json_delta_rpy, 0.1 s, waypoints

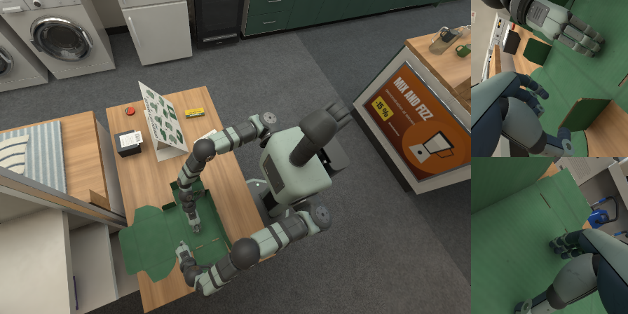R 480 8 13, 6 3 -100, -3 100 3, 81, tips 13 -9 102, 18 89 104, 3 90 106, -11 90 102. L 574 140 96, 25 0 -97, -4 100 0, 31, tips 13 -10 94, 13 -71 96, 5 -36 67, -8 -33 58. Base. Camera 452 197 1197, -23 -35 -91, -93 36 9

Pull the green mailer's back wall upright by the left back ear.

{"right": {"position": {"x": -1.1, "y": -1.5, "z": -16.4}, "rotation": {"roll": -2.3, "pitch": 0.8, "yaw": -0.5}, "thumb": {"thumb_x": 0.7, "thumb_y": 2.4, "thumb_z": 1.1}, "index": {"index_x": 0.2, "index_y": 0.3, "index_z": -0.1}, "middle": {"middle_x": -2.9, "middle_y": -0.7, "middle_z": 1.0}, "ring": {"ring_x": 0.1, "ring_y": -0.1, "ring_z": 0.0}}, "left": {"position": {"x": 1.6, "y": 0.7, "z": -2.0}, "rotation": {"roll": -0.1, "pitch": 0.1, "yaw": 0.0}, "grip": 0.90, "thumb": {"thumb_x": -1.0, "thumb_y": 19.0, "thumb_z": 10.0}, "index": {"index_x": 3.0, "index_y": -18.0, "index_z": 8.0}, "middle": {"middle_x": -2.0, "middle_y": -42.0, "middle_z": 38.0}, "ring": {"ring_x": -2.0, "ring_y": -32.0, "ring_z": 44.0}}, "base": {"forward": 0.1, "left": 0.1, "turn_left": 0.0}}
